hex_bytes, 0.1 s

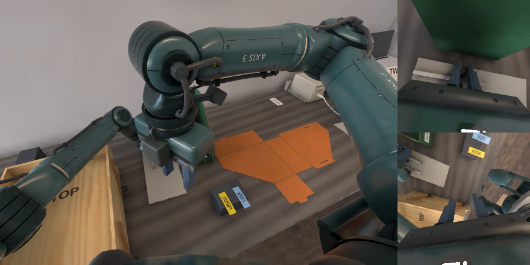R -37 280 198, 0 100 0, 81 0 -59, 40. L -99 477 449, 61 77 20, 31 0 -95, 15. Base. Head -23 42. Camera 498, 0 67 74, 100 0 0

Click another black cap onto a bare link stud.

800800800800800800A3F81C8007DE800800800FF6800800800800800
